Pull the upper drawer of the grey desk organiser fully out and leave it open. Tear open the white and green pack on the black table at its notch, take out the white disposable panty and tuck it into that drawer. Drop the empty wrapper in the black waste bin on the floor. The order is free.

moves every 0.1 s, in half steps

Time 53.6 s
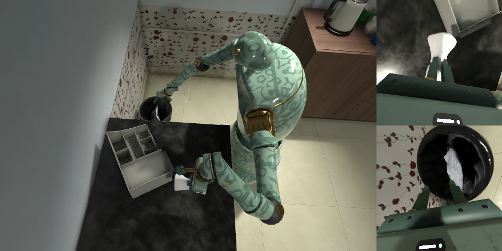C559 R466862514450587499587550503050e539758514 L517725324473596506521500598010e585714295

hold
hold
hold
hold
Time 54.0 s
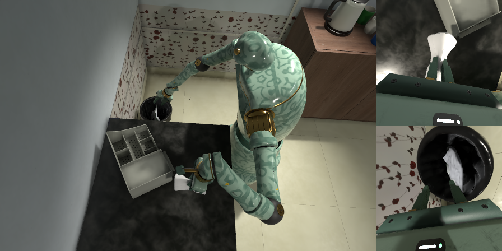C559 R466862514450587499587550503050e539758514 L517725324473596506521500598010e585714295

hold
hold
hold
hold
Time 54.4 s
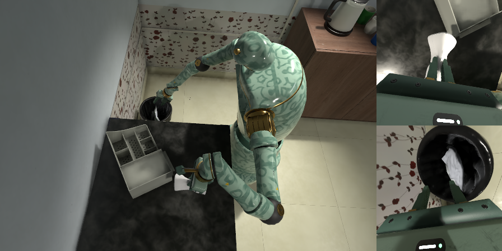C559 R466862514450587499587550503050e539758514 L517725324473596506521500598010e585714295

hold
hold
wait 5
R500496500 L503498500
R497484500e501488494 L503486500e504486499
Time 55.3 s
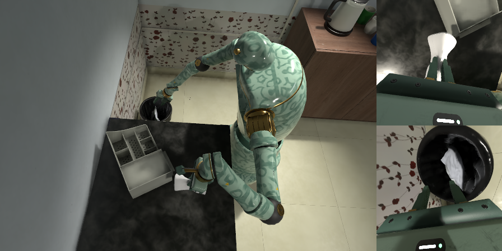C559 R466862514450587499587550503050e539758515 L517725324473596506521500598010e585714295

R494466499500500503500e514484479 L504470499e509466498
R493440500e518466484 L506452501500500503500e512448499
R492416503499500506500e505432514 L506444501e510440497
R482402503502500509500e494412529 L503442500e509436498
